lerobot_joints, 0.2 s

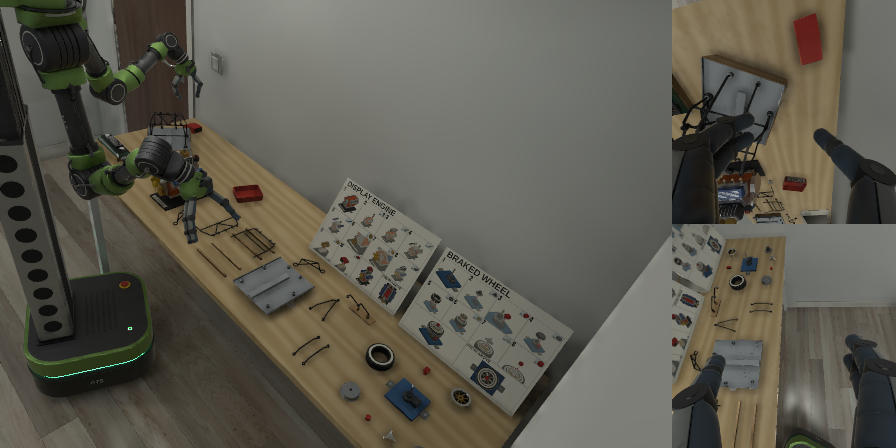R joints 57 5 128 37 -90 95, 401 -604 341, 30 -57 -77, -88 -47 0, 126, tips 0 -75 146, 12 74 147, -12 74 147. L joints 40 17 99 30 -85 155, 514 489 226, 3 -20 -98, 99 10 1, 65, tips 0 42 146, 12 -40 147, -12 -40 147. Torso joints 737. Base. Camera 185 -1602 1153, 40 69 -60, 91 -39 16
{"right_j1.pos": 57.1, "right_j2.pos": 4.8, "right_j3.pos": 127.9, "right_j4.pos": 37.0, "right_j5.pos": -89.7, "right_j6.pos": 94.6, "right_grip.pos": 100, "right_thumb_x.pos": 0.0, "right_thumb_y.pos": -74.9, "right_thumb_z.pos": 145.6, "right_index_x.pos": 11.5, "right_index_y.pos": 73.7, "right_index_z.pos": 146.7, "right_middle_x.pos": -11.5, "right_middle_y.pos": 73.7, "right_middle_z.pos": 146.7, "left_j1.pos": 40.5, "left_j2.pos": 16.7, "left_j3.pos": 99.1, "left_j4.pos": 29.5, "left_j5.pos": -85.5, "left_j6.pos": 155.4, "left_grip.pos": 51, "left_thumb_x.pos": 0.0, "left_thumb_y.pos": 41.6, "left_thumb_z.pos": 145.5, "left_index_x.pos": 11.5, "left_index_y.pos": -40.1, "left_index_z.pos": 146.7, "left_middle_x.pos": -11.5, "left_middle_y.pos": -40.3, "left_middle_z.pos": 146.8, "t1.pos": 737.0, "forward.pos": 0.0, "left.pos": 0.0, "turn_left.pos": 0.0}

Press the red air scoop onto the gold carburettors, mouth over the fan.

{"right_j1.pos": 57.1, "right_j2.pos": 4.8, "right_j3.pos": 127.9, "right_j4.pos": 37.0, "right_j5.pos": -89.6, "right_j6.pos": 94.6, "right_grip.pos": 100, "right_thumb_x.pos": 0.0, "right_thumb_y.pos": -74.8, "right_thumb_z.pos": 145.6, "right_index_x.pos": 11.5, "right_index_y.pos": 73.6, "right_index_z.pos": 146.8, "right_middle_x.pos": -11.5, "right_middle_y.pos": 73.6, "right_middle_z.pos": 146.8, "left_j1.pos": 42.8, "left_j2.pos": 18.7, "left_j3.pos": 85.5, "left_j4.pos": 26.1, "left_j5.pos": -71.4, "left_j6.pos": 157.2, "left_grip.pos": 52, "left_thumb_x.pos": 0.0, "left_thumb_y.pos": 41.8, "left_thumb_z.pos": 145.6, "left_index_x.pos": 11.5, "left_index_y.pos": -40.6, "left_index_z.pos": 146.7, "left_middle_x.pos": -11.5, "left_middle_y.pos": -40.6, "left_middle_z.pos": 146.9, "t1.pos": 737.0, "forward.pos": 0.0, "left.pos": 0.1, "turn_left.pos": 0.0}
